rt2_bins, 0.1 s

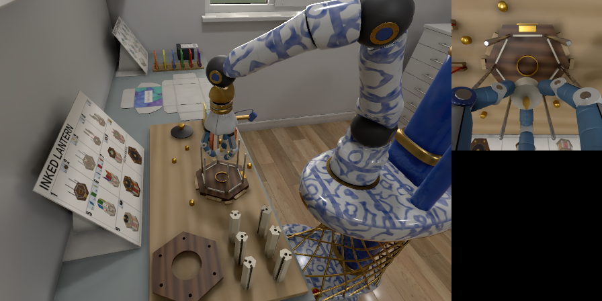R 469 -88 147, -2 -1 -100, 48 88 -1, 32, tips 0 -24 145, 21 12 146, -20 11 145. Base. Camera 584 487 639, -17 -75 -64, -98 19 3

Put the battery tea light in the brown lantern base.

0 127 128 117 128 129 129 224 128 128 128 128 128 128 128 128 128 128 128 128
